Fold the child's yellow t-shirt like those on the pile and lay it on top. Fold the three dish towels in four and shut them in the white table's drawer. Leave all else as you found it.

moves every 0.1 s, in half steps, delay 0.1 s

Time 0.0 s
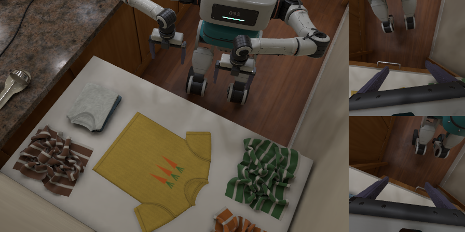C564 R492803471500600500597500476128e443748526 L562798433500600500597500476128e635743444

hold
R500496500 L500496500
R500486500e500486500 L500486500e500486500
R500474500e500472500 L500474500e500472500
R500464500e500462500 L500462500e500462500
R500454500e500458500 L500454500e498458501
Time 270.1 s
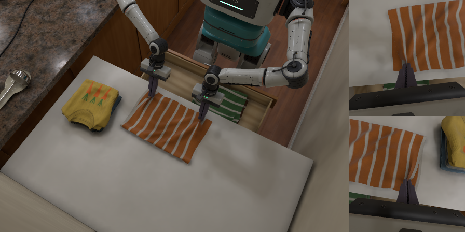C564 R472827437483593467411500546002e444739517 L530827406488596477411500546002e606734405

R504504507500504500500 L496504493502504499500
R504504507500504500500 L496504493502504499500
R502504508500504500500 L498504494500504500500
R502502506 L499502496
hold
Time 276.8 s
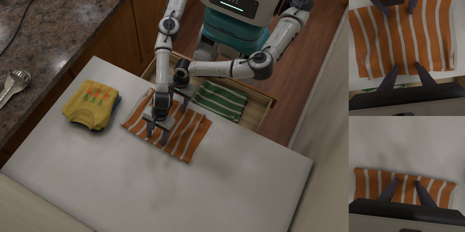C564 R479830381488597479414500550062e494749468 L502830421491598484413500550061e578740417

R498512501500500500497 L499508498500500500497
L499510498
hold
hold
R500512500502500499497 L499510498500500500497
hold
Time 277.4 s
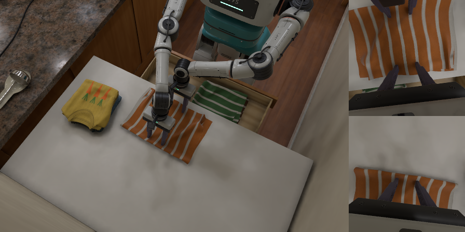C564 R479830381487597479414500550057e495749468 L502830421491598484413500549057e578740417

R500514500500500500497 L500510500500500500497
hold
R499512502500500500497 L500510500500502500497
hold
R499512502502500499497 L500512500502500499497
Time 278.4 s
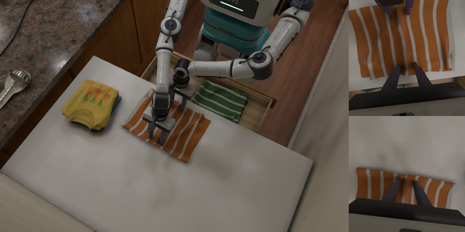C564 R479830381488597479413500550044e494749468 L502830421491598484413500550044e578740417

R499514502502500499497 L500510500502500499497
hold
R499514502502500499497 L502510499500500500497
hold
R499514502500500500497 L500512500500500500497
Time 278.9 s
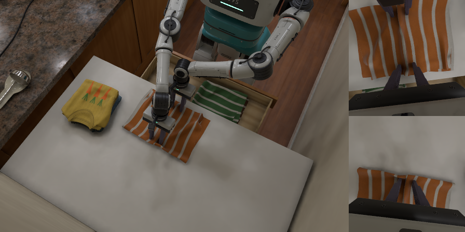C564 R479830381488597479413500550038e495749468 L502830421491598484413500549038e578740417

hold
R499516502502500499497 L500510500502502499497
hold
R501514502502500499497 L500512500500500500497
hold
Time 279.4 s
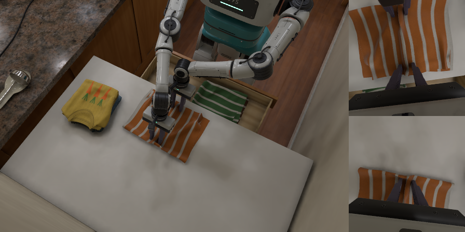C564 R479830381488597479413500550031e496749468 L502830421490598484413500550031e578740417

R501516502500500500497 L500510500502500499497
L500510500502500499500
R499514502502500499497 L500512500500500500497
hold
R501514502502500499497 L502510499502500499497
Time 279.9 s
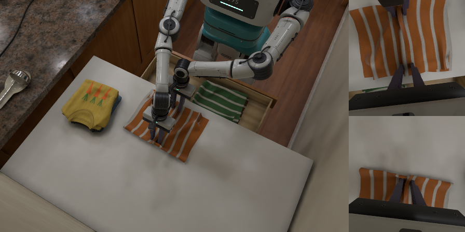C564 R479830381488597479413500550026e495749468 L502830421490598484413500550026e578740417

hold
R499514502500500500497 L500510500500500500497
L500512500
R499514502502500499497 L500512500500500500497
hold
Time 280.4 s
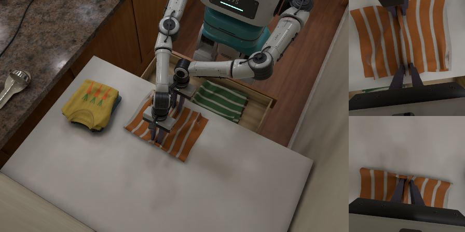C564 R479830381487597478413500550020e495749468 L502830421490598484413500550019e578740417

R501514502500500500497 L500512500502500499497
hold
R499514502502500499497 L501512502500500500497
hold
R499514502502502499497 L500514500502500499497
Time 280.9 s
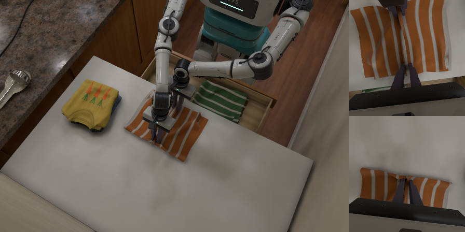C564 R479830381487597479413500550016e495749468 L502830421490598484413499549015e578740417

hold
R499516502500500500497 L501512502500502500497
hold
R499516502502500499497 L502514499501500498497
hold
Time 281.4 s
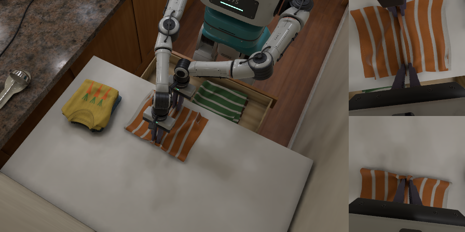C564 R479830381487597478414500550013e495749468 L502830421490598484413499550012e578740417

hold
L502512499500500500500
R499514502
L502514499500500500497
hold
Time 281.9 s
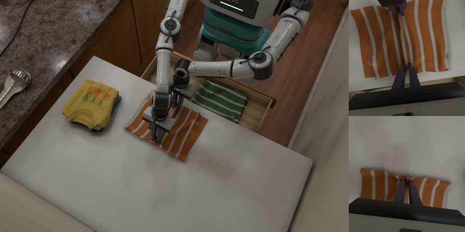C564 R479830381487597479414500550013e495749468 L502830421490598484413499550012e578740417

hold
R499514502502500499493 L502512499501500498494
R499514502502500499493 L502512501501500498494
R499514502500500500493 L502512501
hold
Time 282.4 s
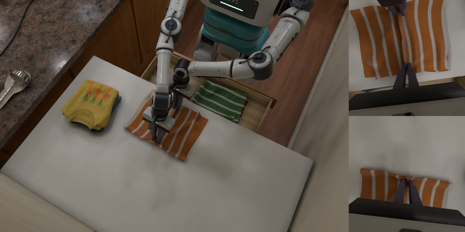C564 R479830381487597479414500550013e495749468 L502830421490598484413499550008e578740417

hold
R499514502502500499494
R499514502502500499494
R499514502502500499494
hold
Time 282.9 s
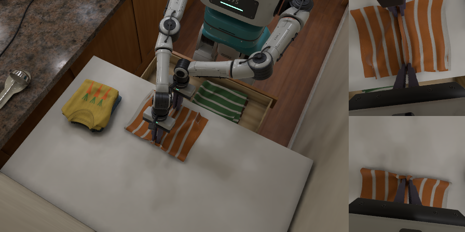C564 R479830381488597479413500550011e495749468 L502830421490598484413499550008e578740417

hold
hold
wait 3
R499496504 L502494501
R499476504500500500500 L502474501
R499450502 L501450502500500500500
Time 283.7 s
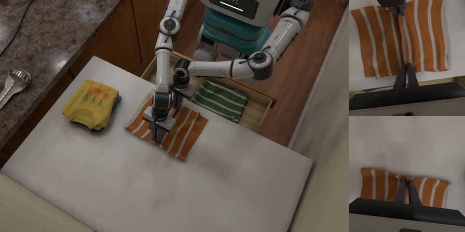C564 R479829381487597479413500550011e491748469 L502828421491598485413500550004e579738417

R501432504 L503434503
R502430506 L503432503
R502434506498502501500 L503436503499502498500
R500434508500506500500 L504436507499506498500
R498434513502512499500 L506436507498512501500
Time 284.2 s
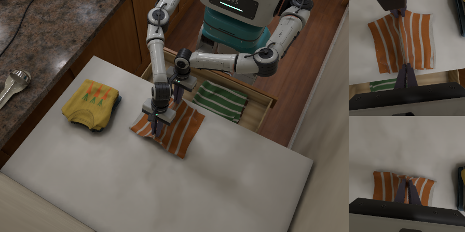C564 R479811382487597478414500551011e482737472 L503810422491598484414500551004e581728415

R494432521501518498500 L511434507499518502500
R488430529501522498500 L514432512498522501500
R482432539502524499500 L517434514498524501500
R482440545504524499500 L517440516498524501500
R481454548503524497500 L518454518500522500500
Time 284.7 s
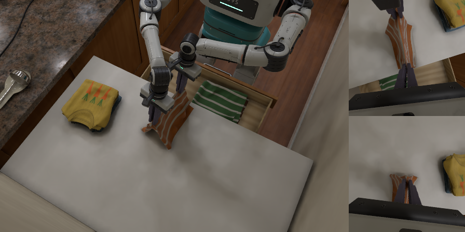C564 R477792390484597482425500566011e474726477 L506792425486598484425500567004e588719413

R481468548503524497500 L516468518500524500500
R483482549501526498500 L512484517498526501500
R486492550499530496500 L510494518498528499500
R487498554499530496500 L508498520498528499500
R488498556499528496500 L508498520498528499500
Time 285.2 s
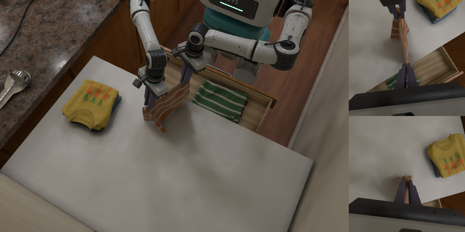C564 R472786404483597486444502583011e463722487 L510785430482597486444501583004e592716412

R489498560498530494500 L510498520498528499500
R490500564498530494500 L508498520498528499500
R491500567501530496500 L506498521498530499500
R492498569501530496500 L507500523498530499500
R494498569498528494500 L507500523498528501500
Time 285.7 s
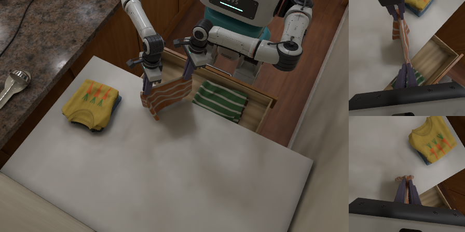C564 R470785421483598489469505595011e453721500 L512785436479597489470504595004e594717411

R494500571498528494500 L507498523498528501500
R494500571499530496500 L506498521498528499500
R496500570501530496500 L504500520498528499500
R498500570501530496500e480496552 L504500520498528499500e499492502
R500500569499530496500e483496553 L504500520498530499500e499492502
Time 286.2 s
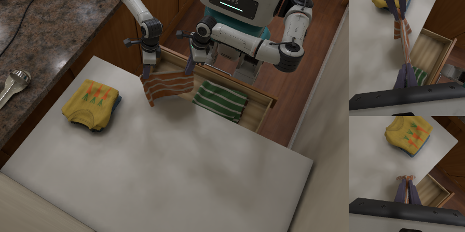C564 R469785440484598491497509600010e446721515 L514785442477597493497507600004e595716411

R502500568499528496500e485500553 L504500520498530499500e499504498
R503502566499528496500 L503500518498528499500e499506498
R505502563499530496500 L501502516496528499500
R507504565497530497500 L499504517496528501500
R512514567496528499500 L497514518494528502500
